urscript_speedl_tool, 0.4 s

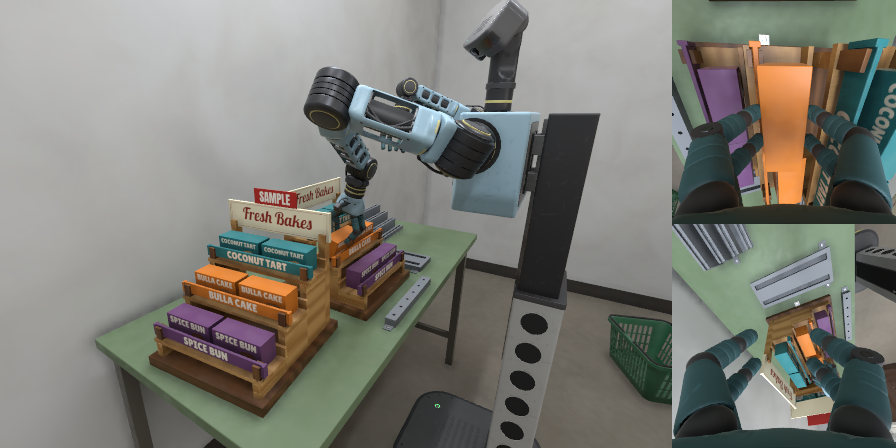R 220 121 1317, -20 97 -14, 58 0 -82, 54, tips 18 -35 131, 19 35 131, -19 34 131, -19 -35 131. L 20 348 973, -23 96 15, -81 -28 52, 41, tips 19 29 131, 19 -29 131, -19 -29 131, -19 29 131. Base. Camera 532, 0 31 95, 100 0 0

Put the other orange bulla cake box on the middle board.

speedl(in_tool([0.000, 0.000, 0.000, 0.00, 0.00, 0.00]), a=5) # right
rq_move(132) # right
set_thumb([0.000, 0.000, 0.000]) # right
set_index([0.000, 0.000, 0.000]) # right
set_middle([0.000, 0.000, 0.000]) # right
set_ring([0.000, 0.000, 0.000]) # right
speedl(in_tool([-0.001, -0.007, 0.022, 0.00, 0.00, 0.00]), a=5) # left
rq_move(194) # left
set_thumb([0.000, 0.000, 0.000]) # left
set_index([0.000, 0.000, 0.000]) # left
set_middle([0.000, 0.000, 0.000]) # left
set_ring([0.000, 0.000, 0.000]) # left
set_base([0.000, 0.000, 0.000])
